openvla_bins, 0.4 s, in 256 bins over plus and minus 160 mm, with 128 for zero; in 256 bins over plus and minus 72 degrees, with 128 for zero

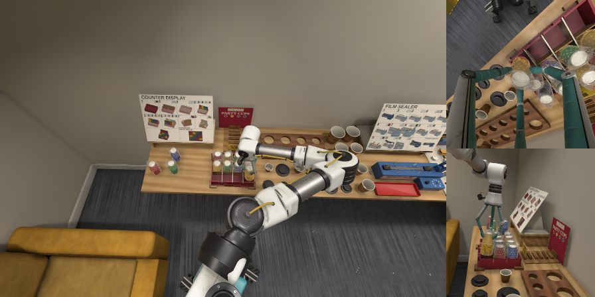R 147 115 1158, 9 58 81, -32 -75 58, 40, tips 0 -27 198, 23 13 199, -24 13 199. Base. Head -59 60. Camera 1212, 0 -50 -86

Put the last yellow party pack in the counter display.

128 128 128 128 128 128 37 128 128 128 128 128 128 128 128 128 128 128 128 128 128
